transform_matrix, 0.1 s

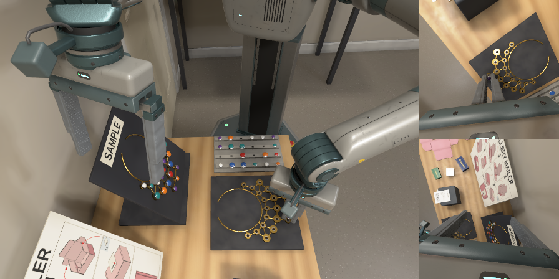R 809 -31 352, 25 0 -97, 0 -100 0, 128. L 646 257 34, -1 0 -100, -6 -100 0, 11. Base. Camera 961 211 697, -55 -28 -79, -40 91 -5
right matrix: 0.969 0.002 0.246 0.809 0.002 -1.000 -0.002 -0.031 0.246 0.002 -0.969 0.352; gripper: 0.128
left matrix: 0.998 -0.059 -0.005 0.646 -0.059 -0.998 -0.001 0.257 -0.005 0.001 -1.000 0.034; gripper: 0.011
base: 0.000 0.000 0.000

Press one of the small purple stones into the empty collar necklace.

left matrix: 0.998 -0.059 -0.005 0.649 -0.059 -0.998 0.000 0.261 -0.005 0.000 -1.000 0.034; gripper: 0.000
